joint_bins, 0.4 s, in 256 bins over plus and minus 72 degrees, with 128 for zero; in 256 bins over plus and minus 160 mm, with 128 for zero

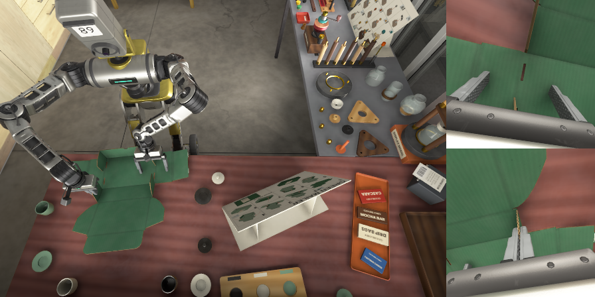R joints 106 29 -116 81 -75 73 -135, 528 -162 69, 5 0 -100, 2 -100 1, 2. L joints 111 21 -127 120 64 -60 108, 425 74 18, 44 0 -90, 1 -100 0, 110. Torso joints 304. Base. Camera 865 390 1014, -46 2 -89, 8 100 -3

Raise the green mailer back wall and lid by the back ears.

141 141 118 168 94 106 164 0 128 128 128 128 128 128 128 255 128 128 128 128
